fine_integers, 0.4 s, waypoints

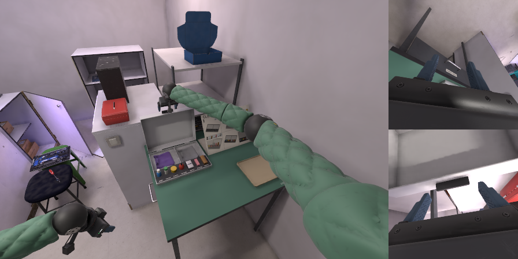R 1081 7 334, 55 13 -82, -22 97 1, 101. L 488 305 140, 28 -12 -95, 67 73 11, 60. Base. Head -10 37. Camera 153 -9 852, 78 -14 -61, -17 -98 1
108144,724,33423,-2846,25217,966,10059,48769,30488,14008,10466,26284,-111,6018,0,0,0,-1742,6451

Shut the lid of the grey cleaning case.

109196,820,31804,-2853,25137,939,10059,48644,30405,14068,10468,26277,-99,6018,-4,-2,1,-1739,6450
